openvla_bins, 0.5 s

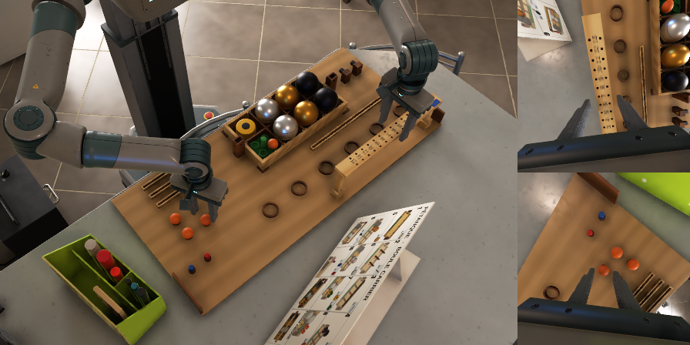R -141 104 1360, 0 52 85, -92 -33 20, 44. L 355 -119 1387, 0 52 85, -64 -65 40, 62. Base. Camera 2181, 0 -53 -85

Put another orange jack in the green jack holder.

128 130 133 128 128 128 88 128 128 128 128 128 128 124 128 128 128
